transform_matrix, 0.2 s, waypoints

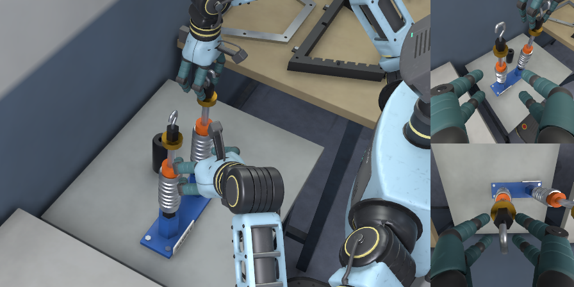R 485 -59 1058, 0 0 -100, 16 99 0, 35, tips 19 -25 131, 19 26 131, -19 23 130, -19 -23 130. L 400 169 1085, 53 -55 -64, -72 -69 0, 54, tips 19 35 131, 19 -35 131, -19 -35 131, -19 35 131. Base. Camera 212 811 1897, 17 -65 -74, -94 -34 8
right matrix: -0.987 0.162 -0.001 0.485 0.162 0.987 -0.005 -0.059 0.000 -0.005 -1.000 1.058; gripper: 0.035; thumb: 0.019 -0.025 0.131; index: 0.019 0.026 0.131; middle: -0.019 0.023 0.130; ring: -0.019 -0.023 0.130
left matrix: 0.443 -0.721 0.533 0.400 -0.463 -0.693 -0.553 0.169 0.768 -0.002 -0.641 1.085; gripper: 0.054; thumb: 0.019 0.035 0.131; index: 0.019 -0.035 0.131; middle: -0.019 -0.035 0.131; ring: -0.019 0.035 0.131
base: 0.000 0.000 0.000

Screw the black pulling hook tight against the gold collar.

right matrix: -0.929 -0.370 0.001 0.484 -0.370 0.929 -0.006 -0.049 0.002 -0.005 -1.000 1.057; thumb: 0.018 -0.025 0.131; middle: -0.019 0.024 0.130; ring: -0.019 -0.024 0.130
left matrix: 0.443 -0.721 0.533 0.400 -0.464 -0.693 -0.552 0.169 0.767 -0.002 -0.641 1.085; ring: -0.019 0.034 0.131
